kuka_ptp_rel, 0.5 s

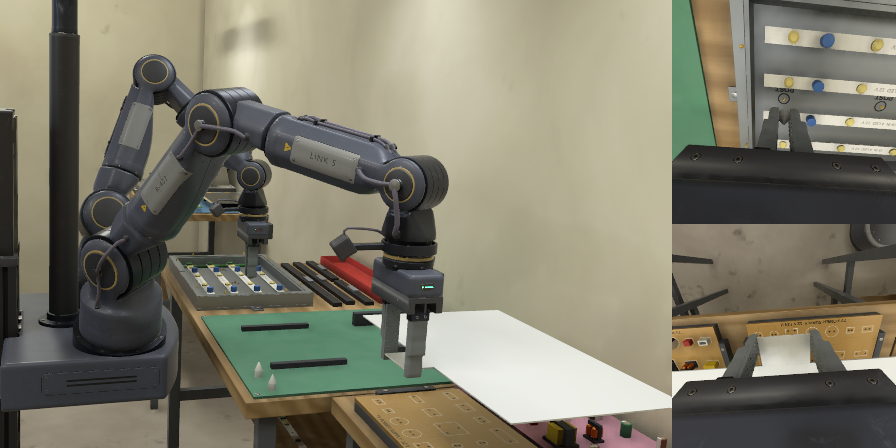R joints 45 29 -12 55 -6 80 -54, 357 -662 148, 0 0 -100, 0 100 0, 59. L joints 1 19 9 118 -30 50 28, 385 197 67, 0 0 -100, 1 100 0, 11. Torso joints 444. Base. Camera -70 -1522 465, 35 92 -15, 94 -35 6

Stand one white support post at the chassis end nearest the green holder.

R: GRIP(49.5)
L: PTP_REL {A1 0.22, A2 2.41, A3 -1.13, A4 1.03, A5 -1.85, A6 -3.41, A7 1.25}
L: GRIP(0.0)
